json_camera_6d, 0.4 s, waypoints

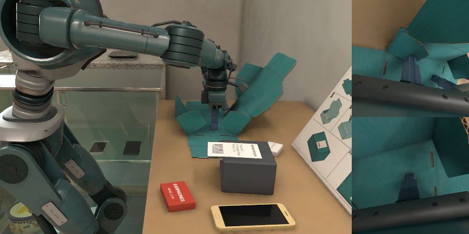R 122 28 1058, -1 94 33, -1 33 -94, 0. L 173 -36 1175, 33 94 -14, 0 -15 -99, 0. Base. Camera 1204, 1 -95 -32
{"right": {"position": [0.122, 0.028, 1.058], "rotation": [1.000, 0.016, -0.010, -0.015, 0.332, -0.943], "gripper": 0.000}, "left": {"position": [0.173, -0.036, 1.175], "rotation": [0.945, -0.323, 0.051, 0.003, -0.146, -0.989], "gripper": 0.000}, "base": [0.000, 0.000, 0.000]}

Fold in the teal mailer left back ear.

{"right": {"position": [0.120, 0.041, 1.063], "rotation": [1.000, 0.022, -0.007, -0.014, 0.333, -0.943], "gripper": 0.000}, "left": {"position": [0.170, -0.045, 1.181], "rotation": [0.945, -0.322, 0.051, 0.004, -0.146, -0.989], "gripper": 0.000}, "base": [0.000, 0.000, 0.000]}
